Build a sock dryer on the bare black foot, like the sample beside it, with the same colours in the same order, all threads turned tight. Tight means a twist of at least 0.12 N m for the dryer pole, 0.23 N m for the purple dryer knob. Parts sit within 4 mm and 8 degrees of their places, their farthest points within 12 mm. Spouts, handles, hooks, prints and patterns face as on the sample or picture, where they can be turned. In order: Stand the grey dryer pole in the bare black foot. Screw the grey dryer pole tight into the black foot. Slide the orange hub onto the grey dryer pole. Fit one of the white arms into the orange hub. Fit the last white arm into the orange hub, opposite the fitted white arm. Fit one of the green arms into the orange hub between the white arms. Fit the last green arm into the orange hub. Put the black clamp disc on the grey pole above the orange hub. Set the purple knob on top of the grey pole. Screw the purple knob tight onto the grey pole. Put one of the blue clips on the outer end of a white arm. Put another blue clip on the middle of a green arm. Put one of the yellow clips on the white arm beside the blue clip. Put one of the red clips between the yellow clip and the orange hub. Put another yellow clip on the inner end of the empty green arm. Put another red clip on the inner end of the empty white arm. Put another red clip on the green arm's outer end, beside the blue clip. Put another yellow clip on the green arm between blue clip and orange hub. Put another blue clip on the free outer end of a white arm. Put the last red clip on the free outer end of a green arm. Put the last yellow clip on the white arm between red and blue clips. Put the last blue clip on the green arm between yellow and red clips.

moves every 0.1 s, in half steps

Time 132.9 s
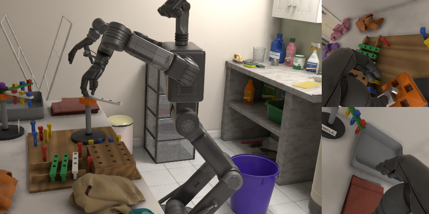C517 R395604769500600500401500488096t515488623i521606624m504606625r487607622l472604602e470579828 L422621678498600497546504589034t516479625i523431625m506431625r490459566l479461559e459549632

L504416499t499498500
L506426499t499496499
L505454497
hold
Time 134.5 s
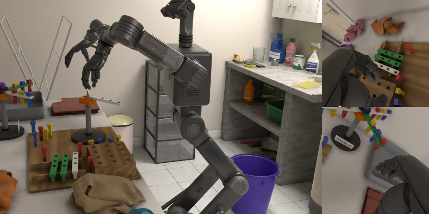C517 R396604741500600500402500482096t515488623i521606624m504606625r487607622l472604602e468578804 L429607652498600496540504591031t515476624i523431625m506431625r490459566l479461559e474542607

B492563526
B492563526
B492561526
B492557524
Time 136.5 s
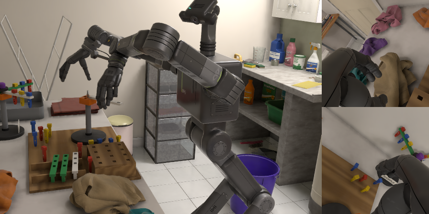C517 R408604673500600500405500468096t515488623i521606624m504606625r487607622l472604602e470579746 L453607589499600495526505596031t515476624i523431625m506431625r490459566l479461559e503542552

R505496495498500500500
R506496489495500497500
R509496477485502493500
R513494464472506486500e504496501
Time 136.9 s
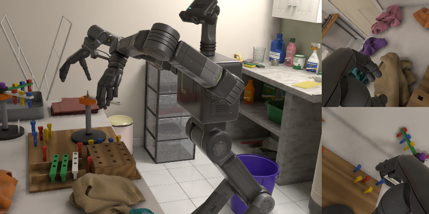C517 R409604671503600495405501468096t515488623i521606624m504606625r487607622l472604602e470579745 L453607589499600496526505596031t515476624i523431625m506431625r490459566l479461559e503542552

R520488451459508479500e505496505
R524478440448512473500e507494506
R526466432439516467500e502496500
R525452428433520460500e504496503
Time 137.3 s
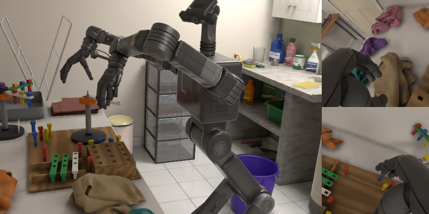C517 R412601660516593467404507473096t515488623i521606624m504606625r487607622l472604602e470578746 L453607589499600496526505596031t515476624i523431625m506431625r490459566l479461559e503542552

R523434425424524452500e505494503
R516416432418528443500e507492506
R505400444415532436500e504496503
R490384457412534429500e507492506
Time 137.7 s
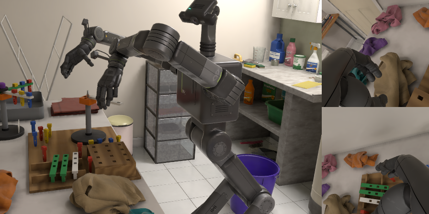C517 R416582642532545417407533482096t515488623i521606624m504606625r487607622l472604602e471576746 L453607589499600496526505596031t515476624i523431625m506431625r490459566l479461559e503542552

R477382475411534425500e507492506
R460384496414534423500e504496503
R446390516416534422500e505500505
R436402532420532423500e504496503
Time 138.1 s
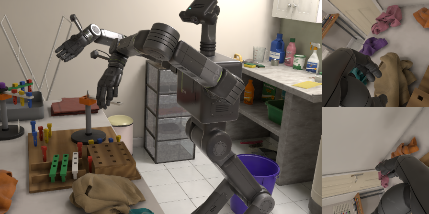C517 R408557640515474405429564471096t515488623i521606624m504606625r487607622l472604602e472575747 L453607589499600496526505596031t515476624i523431625m506431625r490459566l479461559e503542552

R432416543423530425500e504496503
R432432552430526433500e504496503
R436452554439522441500e504496503
R445466550447518448500e504498503
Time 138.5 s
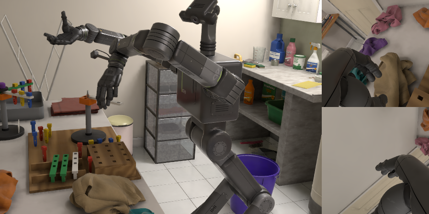C517 R394542650479436426453573450096t515488623i521606624m504606625r487607622l472604602e473574748 L453607589499600496526505596031t515476624i523431625m506431625r490459566l479461559e503542552

R457478542457516459500e504498503
R469486532468512469500e504498503
R482490521479508482500
R494496511489504492500
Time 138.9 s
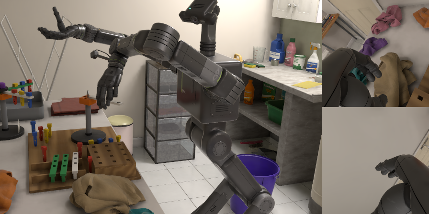C517 R384538659454427449466567434096t515488623i521606624m504606625r487607622l472604602e473573748 L453607589499600496526505596031t515476624i523431625m506431625r490459566l479461559e503542552

hold
R504496499500500500500
hold
hold
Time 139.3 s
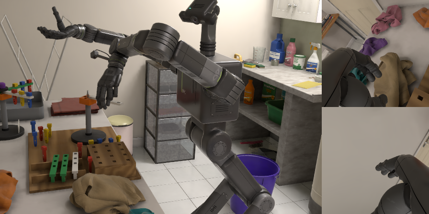C517 R383538660452427452467566432096t515488623i521606624m504606625r487607622l472604602e473574748 L453607589499600496526505596031t515476624i523431625m506431625r490459566l479461559e503542552

R503498496
hold
R502496498
R499490504495502497500
R493482513486504491500
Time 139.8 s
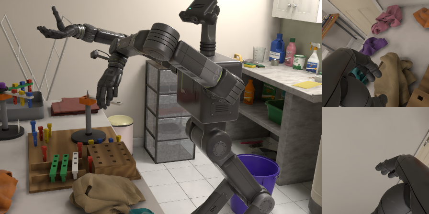C517 R382537661450426454467565431096t515488623i521606624m504606625r487607622l472604602e473574748 L453607589499600496526505596031t515476624i523431625m506431625r490459566l479461559e503542552

R485472523475506483500
R477466534464510474500
R471462543455512469500
R467464552446514463500
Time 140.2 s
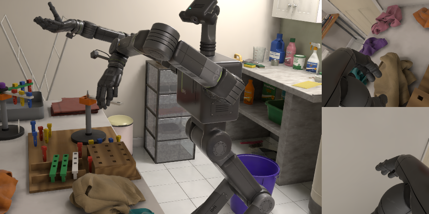C517 R376531670434428478473550418096t515488623i521606624m504606625r487607622l472604602e473572747 L453607589499600496526505596031t515476624i523431625m506431625r490459566l479461559e503542552

R465468560439516457500e497492495
R464480566433516450500e497492495
R464494568428516443500e499488496
R471506563426514440500e499488496
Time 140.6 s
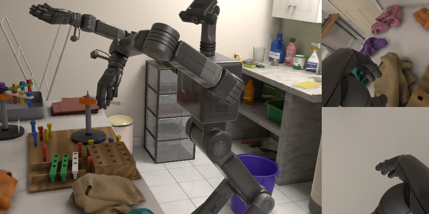C517 R368529683414450512475520405096t515488623i521606624m504606625r487607622l472604602e473570747 L453607589499600496526505596031t515476624i523431625m506431625r490459566l479461559e503542552

R479520555425514436500e499490496
R489536543424512432500e499490496
R497562534423512425500e502488498
R501608535423516417500e505494503
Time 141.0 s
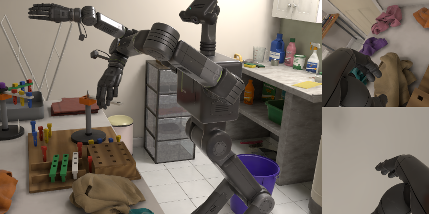C517 R364542695407517533464479409096t515488623i521606624m504606625r487607622l472604602e472568746 L453607589499600496526505596031t515476624i523431625m506431625r490459566l479461559e503542552

R509658545423524407500e510502510
R522686551424534403500e511510515
R539684547428542404500e513510515
R554660537436544412500e510510512
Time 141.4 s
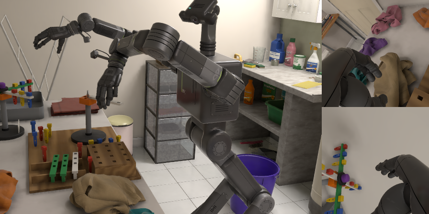C517 R370581704449583523427473437096t515488623i521606624m504606625r487607622l472604602e475569748 L453607589499600496526505596031t515476624i523431625m506431625r490459566l479461559e503542552

R560630526448542424500e508510510
R559598520458538436500e508510510
R552572515468532449500e507508507
R539548508477522463500e505504505
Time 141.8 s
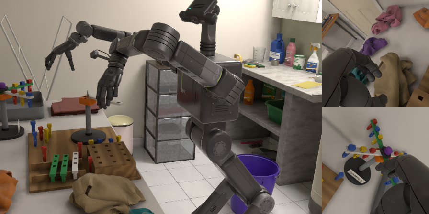C517 R383601708492600504407494464096t515488623i521606624m504606625r487607622l472604602e476571750 L453607589499600496526505596031t515476624i523431625m506431625r490459566l479461559e503542552

R526528503486514477500
R514510501494508489500
hold
hold
hold
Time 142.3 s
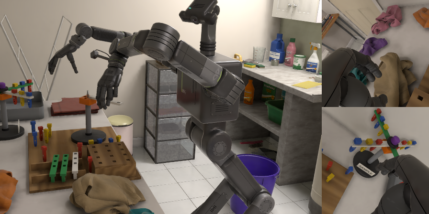C517 R385604708500600500405500469096t515488623i521606624m504606625r487607622l472604602e477571751 L453607589499600496526505596031t515476624i523431625m506431625r490459566l479461559e503542552

hold
Ri501500500r500487501l500497502
Ri502500500m501500500r500460494l502476507
Ri502500500m502500500r502440468l506444494
Rm502500500r503452451l507441464
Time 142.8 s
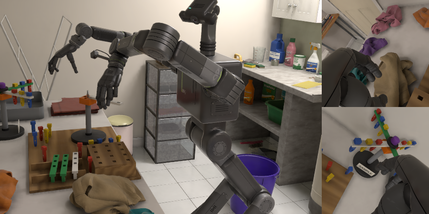C517 R385604708500600500405500468096t515488623i523605624m505606625r487561612l474573609e477571751 L453607589499600496526505596031t515476624i523431625m506431625r490459566l479461559e503542552

Rr502478456l504465454
Rr501496477l501493469
Rl500501487
Rt500501500i500497501m500499500r500500497
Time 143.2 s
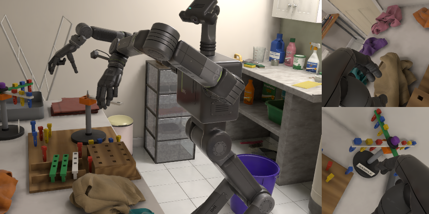C517 R385604708500600500405500468096t515488623i523606624m506606625r490540568l478539562e477571751 L453607589499600496526505596031t515476624i523431625m506431625r490459566l479461559e503542552

R508504481t500506501i500490501m500493500 L504496482500508500500e513492488
R517516458t500511501i500486501m500488500 L506492458500518500500e535478470
R528530424500502500500t500515501i501488500m500488500 L510488420502532498500e561480433
R536540395500504500500t500512500i501489500m500488500 L514484391503544496500e582498396
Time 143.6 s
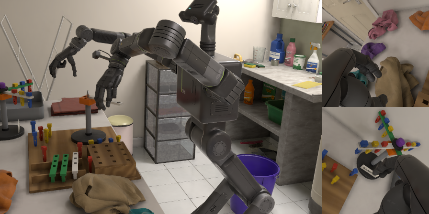C517 R388608701500600500405500469078t515499624i523591626m506595625r490540566l479539560e476571750 L453606582499600496538504593031t515476624i523431625m506431625r490459566l479461559e510539545

R542546376t500512500i500489500m500488500 L516486371503554496500e598528371
R543546370500504500500t500513500i500489500m500488500 L515488366502558498500
R542548372500504500500t500513500i500489500m500488500 L513492364502558498500
R542546374t500510500i500488500m500488500e456486444 L513494366502558498500
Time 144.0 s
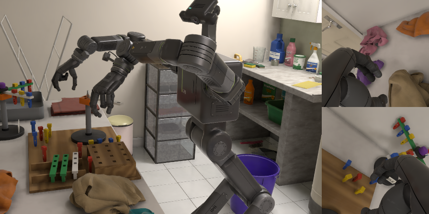C517 R396618675500600500404500471048t515515624i524577626m506580625r490540566l479539560e469570743 L456603555500600499570501571031t515476624i523431625m506431625r490459566l479461559e532547519

R542542374500504500500t500509500i500494500m500489500 L514498370502556500500
R542536372t500502500i500496500m500495500 L516502373500556500500e608568442
R543536368498504500500t500503500m500497500 L514502391500548500500e581554463
R543536368498504502500t500502499i500497499m500498499l500501499 L510500418500534500500e555536479
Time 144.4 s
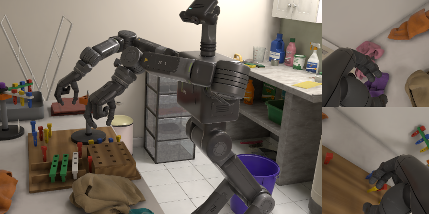C517 R403625652500600501404500473033t515522625i524570626m506570625r490540566l479539560e459567727 L458604532500600500590500544031t515476624i523431625m506431625r490459566l479461559e553560507

R543538370500504502500t499500500i500499500m500499500 L505500456500520500500
R542540372500504500500t500502500i500499500m500499500
R542546374500504500500t501507499i499497499m500497499r500501498l501500499e466516375 L502498500
R541550378500504500500t500501500i500501500m500501500r500501500l501500500e476522377
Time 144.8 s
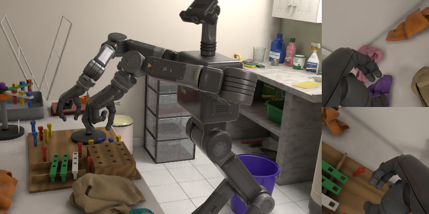C517 R412635621500600501403500476027t515526624i524567625m506568625r490540566l479539559e450569704 L458604523500600500595500532031t515476624i523431625m506431625r490459566l479461559e556563505

R541554380498504500500t500499500m500501500e485528372
R541558378498504500500r500500501e496536371
R538558383500504502500e505542374
R540558386e515546375
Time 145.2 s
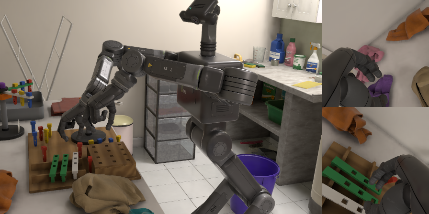C517 R420647596500600501402500479029t515525624i524569625m506569625r490540566l479539559e449576678 L458604523500600500595500532031t515476624i523431625m506431625r490459566l479461559e556563505

R530556414500502502500e518546404
R519548449e514538440
R508532481e508524473
R503512496
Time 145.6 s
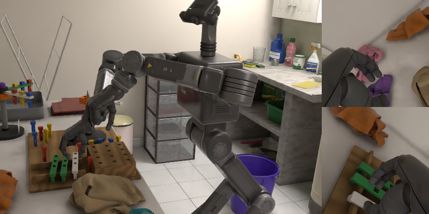C517 R424657583500600501402500480029t515525624i524569625m506569625r490540566l479539559e451583664 L458604523500600500595500532031t515476624i523431625m506431625r490459566l479461559e556563505

R502500502498500500500
hold
hold
hold
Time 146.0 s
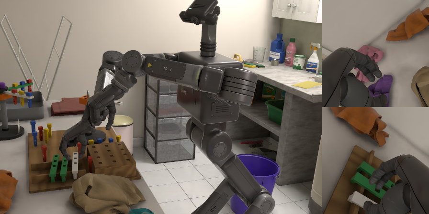C517 R424658583500600500402500480029t515525624i524569625m506569625r490540566l479539559e451584664 L458604523500600500595500532031t515476624i523431625m506431625r490459566l479461559e556563505

hold
R499498504 L501498506
R499498506 L500496508
hold
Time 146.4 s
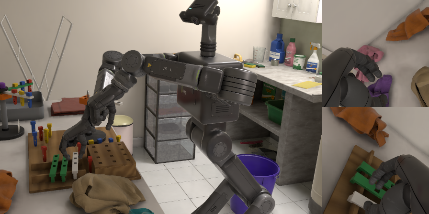C517 R424658583500600500402500480029t515525624i524569625m506569625r490540566l479539559e451584664 L458604524500600500595500532031t515476624i523431625m506431625r490459566l479461559e556563505

hold
hold
R502514502
R504532501
R504548501
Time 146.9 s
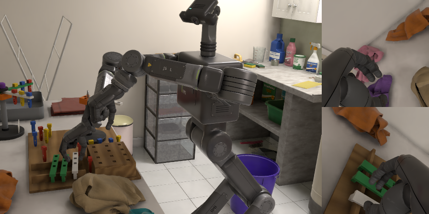C517 R424661583500600500402500480029t515525624i524569625m506569625r490540566l479539559e451586664 L458604524500600500595500532031t515476624i523431625m506431625r490459566l479461559e556563505

R502550500
R502548502e506524489
R502536502
R502520502
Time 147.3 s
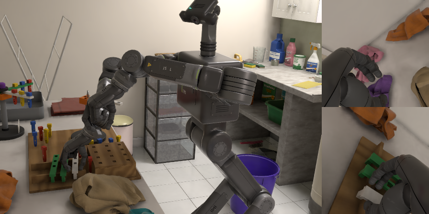C517 R424670583500600500402500480029t515525624i524569625m506568625r490540566l479539559e452591662 L458604524500600500595500532031t515476624i523431625m506431625r490459566l479461559e556563505

hold
hold
Rm500502501
hold
Rt500504500i500495500m500497501
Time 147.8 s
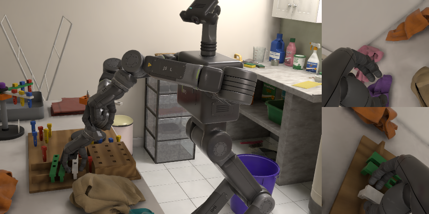C517 R424671583500600500402500480029t515524624i524569625m506568625r490540566l479539559e452592661 L458604524500600500595500532031t515476624i523431625m506431625r490459566l479461559e556563505

hold
Rt500504500i500494500m500496500
Rt500503500i500494500m500495500 L501498504
Rt500504500i500494500m500495500
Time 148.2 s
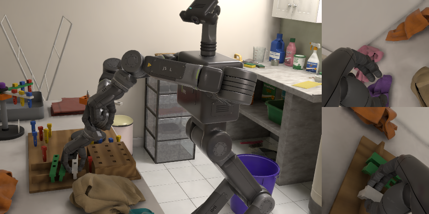C517 R424671583499600500402499480020t515528624i524563626m506564625r490540566l479539559e452591661 L458604524500600500595500532031t515476624i523431625m506431625r490459566l479461559e556563505

Rt500499500i500500499m500495500
Rt501506499i499496499m500498499r500500499
Rt502518494i498490496m500493496r500500497l500500498
Rt503530489i497485495m499489494
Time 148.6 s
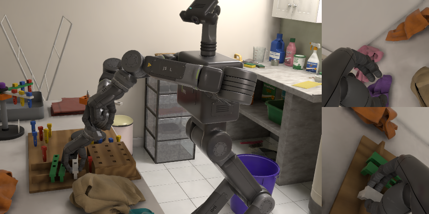C517 R424671583500600500402500480017t515529624i524561625m506562625r490540564l479540558e452591661 L458604524500600500595500532031t515476624i523431625m506431625r490459566l479461559e556563505

Rt504531487i497485494m499488494r500500497l500500497
R502488502i498484495m499487495r500500497
R501464504t504530488i498484494r500500497l501501498
R497438504m500487494r500500497l501501498
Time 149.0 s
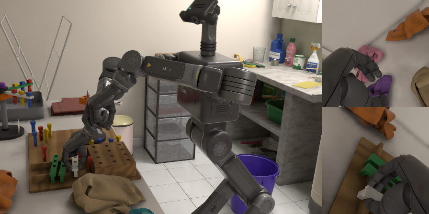C517 R424667583500600500402500480016t515530624i524561626m505562625r490540561l479540555e452590662 L458604524500600500595500532031t515476624i523431625m506431625r490459566l479461559e556563505

R491422504500494500500m500486493r500500497l500501498
R471432511500480500500
R440458523500458500500r500501497l500500498e485476546
R414478544502446500500e484486570
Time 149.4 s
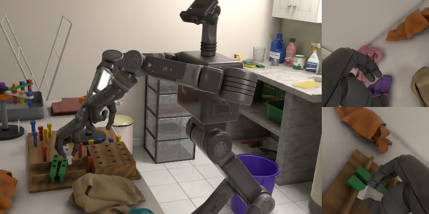C517 R418657584500600500406500466016t515530624i523561626m506562625r490540558l478541553e450583669 L458604524500600500595500532031t515476624i523431625m506431625r490459566l479461559e556563505

R403478568500442498500l500501498e483494584
R408464590498448500500e486490597
R423456607498462502500r499502499
R446448614498476502500
